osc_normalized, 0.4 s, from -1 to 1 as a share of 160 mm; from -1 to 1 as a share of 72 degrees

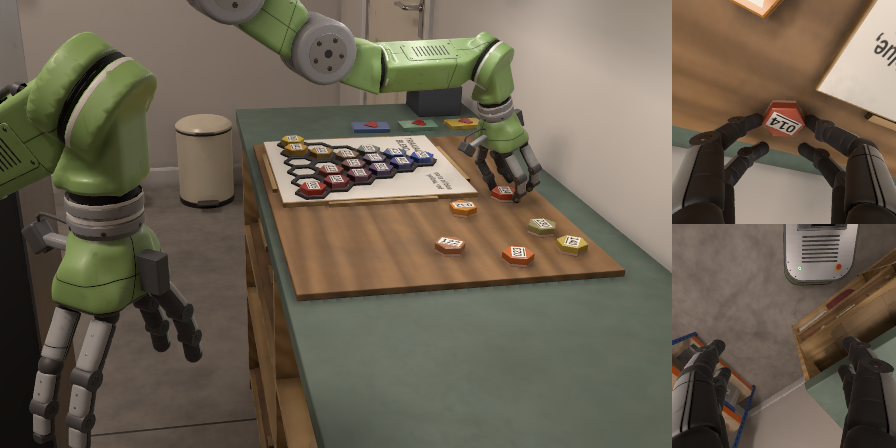R 392 -237 148, 0 0 -100, 0 100 0, 126, tips 18 -74 147, 18 74 147, -18 74 147, -18 -74 147. L 484 700 35, 19 29 -94, -85 53 -1, 45, tips 18 30 147, 18 -31 147, -18 -25 146, -18 25 146. Base. Camera 810 -674 554, -41 82 -40, 89 45 2

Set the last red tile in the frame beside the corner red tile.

[0.000, 0.000, 0.000, 0.000, 0.000, 0.000, -1.00, 0.000, 0.000, 0.000, 0.000, 0.000, 0.000, 0.000, 0.000, 0.000, 0.000, 0.000, 0.000, -0.014, -0.007, 0.104, 0.000, 0.000, 0.000, 0.52, 0.000, 0.000, 0.000, 0.000, 0.006, -0.001, 0.000, 0.000, 0.000, 0.000, 0.000, 0.000, 0.000, 0.000, 0.000]
